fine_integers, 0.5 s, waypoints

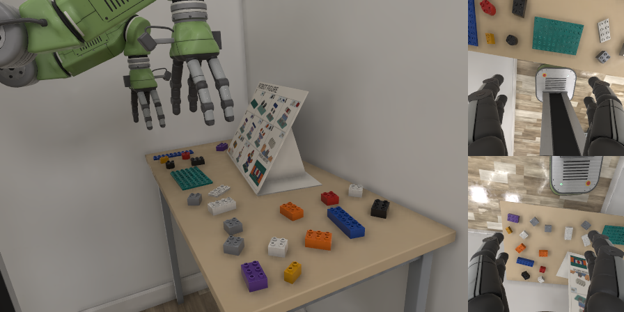R 364 -279 273, 0 0 -100, 0 100 0, 126, tips 18 -74 147, 18 74 147, -18 74 147, -18 -74 147. L 371 116 201, 0 0 -100, 0 -100 0, 126, tips 18 74 147, 18 -74 147, -18 -74 147, -18 74 147. Base. Camera 134 -795 363, 47 83 -31, 85 -51 -8
36438,-27898,27304,-1,-31406,-3,12610,1842,-7381,14668,1842,7363,14674,-1842,7363,14674,-1842,-7362,14674,37075,11628,20121,31415,2,-29,12610,1842,7402,14657,1842,-7410,14652,-1842,-7410,14652,-1842,7410,14652,0,0,0

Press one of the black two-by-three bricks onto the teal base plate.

36446,-27899,27296,-1,-31411,-6,12610,1842,-7381,14668,1842,7362,14675,-1842,7362,14675,-1842,-7362,14675,36984,11557,20161,31417,3,-13,12610,1842,7402,14656,1842,-7410,14652,-1842,-7410,14652,-1842,7410,14652,10731,2032,-1116
